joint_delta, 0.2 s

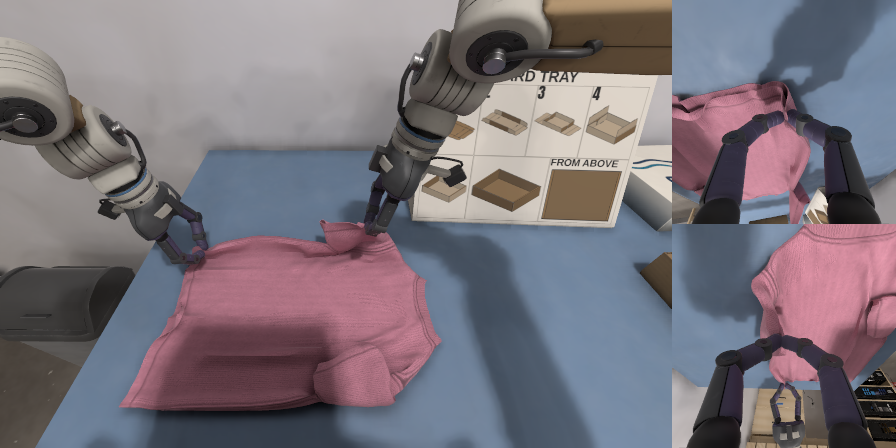R joints 124 9 -112 85 -57 32 -3, 445 -52 913, 4 27 -96, -100 6 -2, 0, tips 0 -9 143, 0 3 142. L joints 116 40 -112 100 -65 15 -29, 451 245 840, 12 -21 -97, 99 -1 12, 0, tips 0 10 145, 0 -7 144. Torso joints 373. Base. Head 0 45. Camera 118 1 1244, 70 0 -71, 0 -100 0

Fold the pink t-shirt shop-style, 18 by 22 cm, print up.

R509519516555501474512500t500525485i500469477 L505540510588512434537500t500488494i500515493 B500500500
